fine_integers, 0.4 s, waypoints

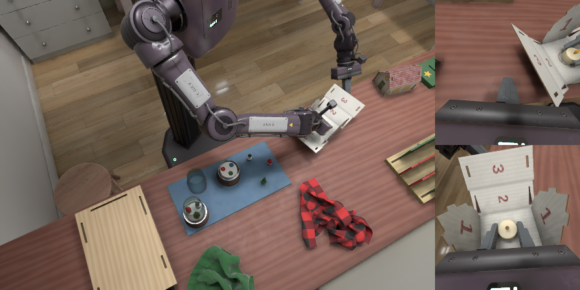R 540 143 24, 22 66 -72, 95 -32 0, 37. L 567 325 29, 53 -42 -73, -62 -79 0, 0. Base. Camera 527 -564 970, -26 36 -89, 82 57 -1
53968,14286,2414,-20859,-14951,-8351,3654,56690,32500,2910,25699,-8879,10067,0,0,0,0

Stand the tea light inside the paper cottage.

54072,14506,1947,-20820,-14939,-8438,5354,56695,32516,2898,25715,-8893,10065,19,-12,-16,3
